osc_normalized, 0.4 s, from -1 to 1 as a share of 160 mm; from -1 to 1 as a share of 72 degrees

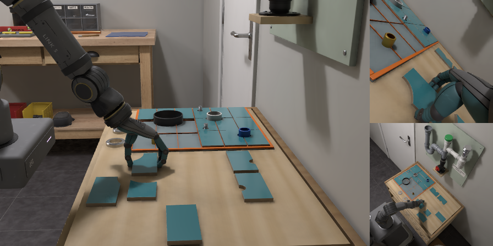R 438 -59 27, 1 0 -100, 100 0 1, 54, tips 13 6 104, 18 72 105, 4 72 105. Base. Camera 482 -928 406, 5 95 -31, 100 -6 0

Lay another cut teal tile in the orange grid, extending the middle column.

[-0.004, 0.000, -0.001, 0.000, 0.000, 0.000, 0.10, 0.006, 0.103, -0.011, 0.000, -0.056, -0.003, 0.000, -0.030, -0.005, 0.000, 0.000, 0.000]
